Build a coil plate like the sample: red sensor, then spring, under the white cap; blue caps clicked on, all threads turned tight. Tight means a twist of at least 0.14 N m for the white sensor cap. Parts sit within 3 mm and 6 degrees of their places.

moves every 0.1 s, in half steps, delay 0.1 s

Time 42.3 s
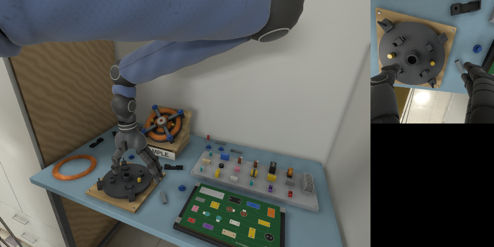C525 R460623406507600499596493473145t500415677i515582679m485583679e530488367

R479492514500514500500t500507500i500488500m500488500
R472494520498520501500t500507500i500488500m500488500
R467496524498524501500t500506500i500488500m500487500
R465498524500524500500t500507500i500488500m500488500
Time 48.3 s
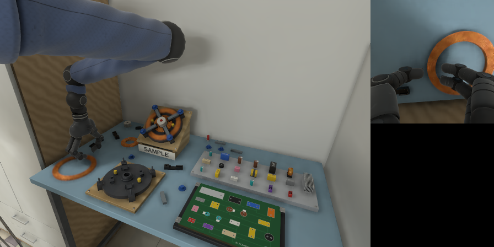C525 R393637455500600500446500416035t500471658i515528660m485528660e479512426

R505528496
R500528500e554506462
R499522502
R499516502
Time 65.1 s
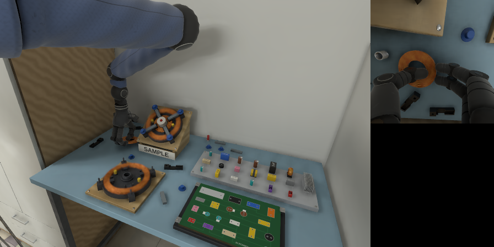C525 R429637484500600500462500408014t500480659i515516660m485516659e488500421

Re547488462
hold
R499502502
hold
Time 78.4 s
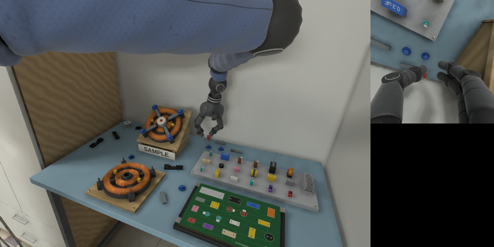C525 R532620483491597521401490504024t500476677i515522678m485522678e530494369

R508514564504518501500
R513514559504516501500
R513518544504514499500
R510522526
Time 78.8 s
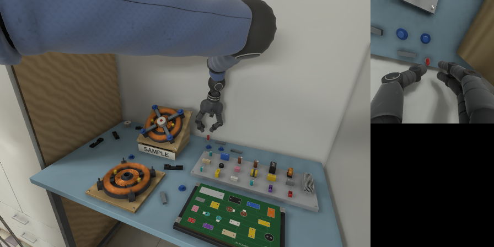C525 R535623498493597524402489516024t500476677i515522678m485522678e524499380

R503520512502504499500
R499516502
R496514499
R496510499
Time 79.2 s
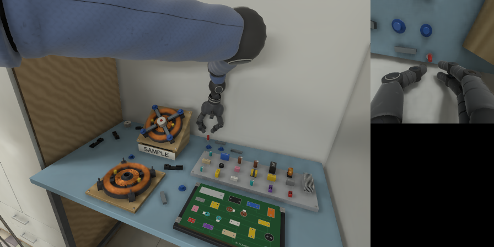C525 R536627502494597525403489520024t500476677i515522678m485522678e522502383

hold
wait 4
R496500499
hold
R496500499
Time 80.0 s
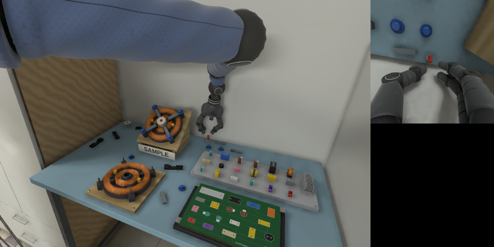C525 R536628501494597526403489520024t500476677i515522678m485522678e522503383

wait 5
R499508496
R503518495
R501524496
R498524499
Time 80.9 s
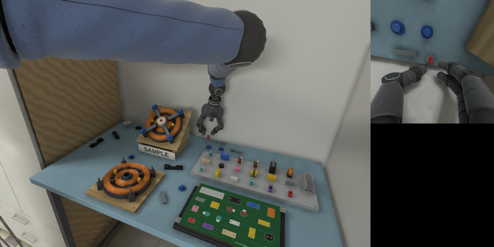C525 R537630501494597525403489520024t500476677i515522678m485522678e522504382

R496520499
R496514499
hold
hold
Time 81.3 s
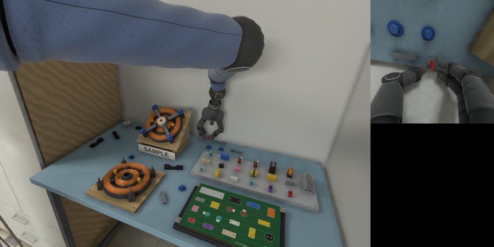C525 R537634501494597525403489520024t500476677i515522678m485522678e522507383

hold
Rt500505500i500495500m500495500
hold
Rt500505500m500495500
Rt500505500i500495500m500495500
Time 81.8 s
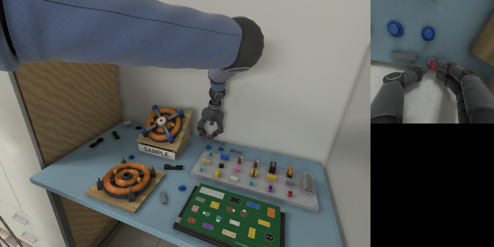C525 R537634500494597526403489520018t500479677i515519678m485519678e522507383

Rt500505500i500495500m500495500
Rt500505500i500495500m500495500
Rt500505500i500495500m500494500
Rt500501500i500499500m500495500
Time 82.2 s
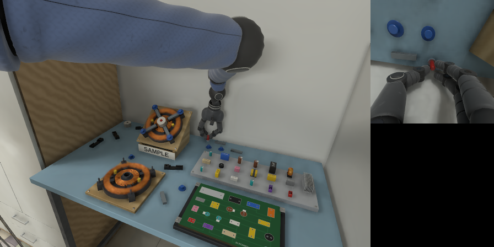C525 R537634501494597526403489520007t500485677i515514678m485514678e522507383

Rm500494500
R496502501t500503499i500497499m500499499
Rt500507497i500494498m500498498
Rt500507497m500498498
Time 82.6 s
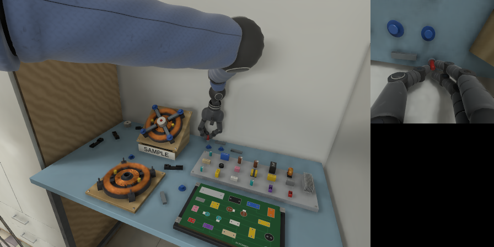C525 R537634501494597526403489520003t500486677i515514679m485508678e522507383

R496498499i500493498
R496490499
R496484499
R496480501i500493497e512494482
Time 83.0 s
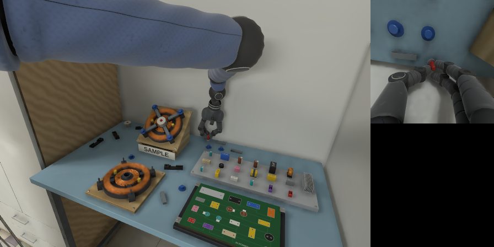C525 R537633501494597526403489520000t500488676i515514679m485507676e522506382

R496482501e511498480
hold
hold
R498502499
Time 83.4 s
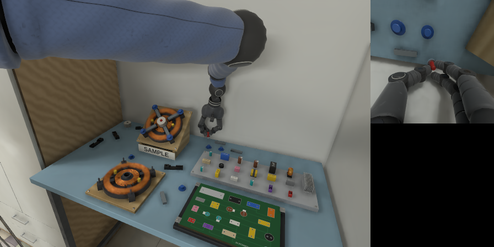C525 R537630501494596526403489520000t500488676i515514679m485506676e522504382

hold
R495496497
R493488496
R484482482498502501500
